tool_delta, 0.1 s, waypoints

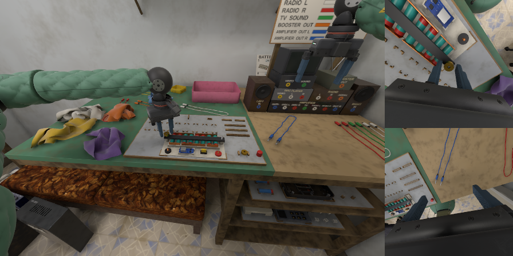R 436 144 501, 0 100 0, 98 0 -21, 110. L -108 349 470, 0 100 0, -88 0 -47, 33. Base. Camera 1231, 0 57 82, 100 0 0

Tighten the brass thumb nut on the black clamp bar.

R500500500 L500500501500500444500 B500500500
